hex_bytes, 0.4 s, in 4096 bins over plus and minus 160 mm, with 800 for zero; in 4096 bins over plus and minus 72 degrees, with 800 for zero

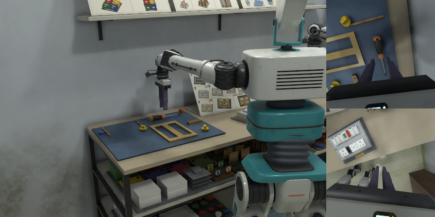R 760 398 1633, 0 100 0, 100 0 4, 13. L -17 550 1737, 0 100 0, -37 0 93, 44. Base. Camera 634, -1 31 95, 100 4 0

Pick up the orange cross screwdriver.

800800800800800800E6581082884A8067FE7A3A7D800800800
